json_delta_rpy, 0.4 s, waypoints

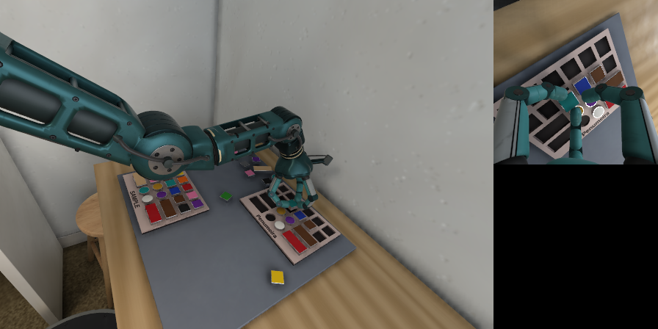R 671 -36 38, 2 -39 -92, -84 -51 20, 27, tips 0 -23 137, 16 9 135, -21 12 137. Base. Camera 283 -324 476, 47 66 -58, 86 -50 12

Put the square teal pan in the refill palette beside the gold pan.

{"arm": {"position": {"x": 0.1, "y": 0.3, "z": -4.2}, "rotation": {"roll": 0.2, "pitch": -0.4, "yaw": 0.2}, "grip": 0.09, "thumb": {"thumb_x": 0.0, "thumb_y": 3.8, "thumb_z": -2.3}, "index": {"index_x": -0.3, "index_y": 0.0, "index_z": -0.1}, "middle": {"middle_x": 4.6, "middle_y": -2.6, "middle_z": -2.0}}}
